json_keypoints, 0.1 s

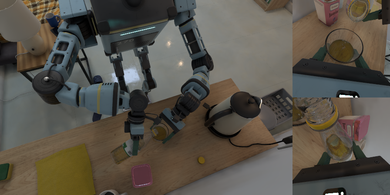R 636 -176 103, 63 -32 -71, 73 -8 68, 60. L 609 -48 45, 30 -76 -58, -93 -36 -1, 75. Camera 761 -181 792, -42 17 -89, 34 94 2
{"right": {"points": [560.0, -137.8, 187.7, 606.6, -172.5, 75.4, 664.8, -178.7, 129.9]}, "left": {"points": [573.2, 43.6, 114.2, 564.3, -64.6, 44.3, 653.4, -30.6, 45.4]}}

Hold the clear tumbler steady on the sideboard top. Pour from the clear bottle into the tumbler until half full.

{"right": {"points": [561.6, -147.1, 193.0, 608.8, -164.9, 78.6, 661.2, -177.5, 123.7]}, "left": {"points": [572.9, 43.5, 114.2, 568.9, -62.9, 44.3, 648.6, -32.3, 45.4]}}
